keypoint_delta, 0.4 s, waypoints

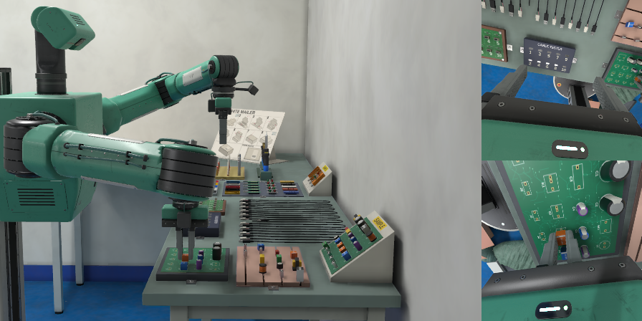R -132 459 1495, 0 100 -1, 100 0 0, 14. L -51 211 1866, 0 100 0, 2 0 -100, 110. Camera 503, 0 15 99, 100 -1 0

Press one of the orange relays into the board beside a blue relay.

R500510500515500500487500500 L499500500501499500501499500
